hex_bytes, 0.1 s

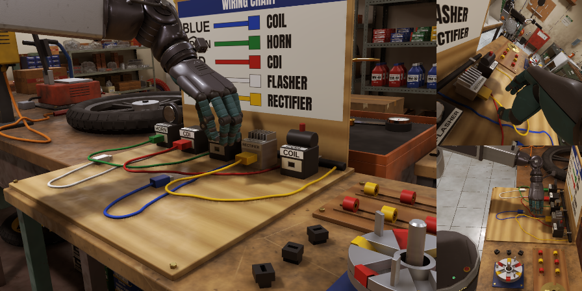R 0 159 669, 11 99 4, 70 -5 -71, 40, tips 16 19 122, 21 74 123, 4 75 123, -12 76 119, -27 76 107. Camera 237, -1 26 97, 100 5 0

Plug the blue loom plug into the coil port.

71878F7E981980380193E800800800800800800800800800800800800800800800
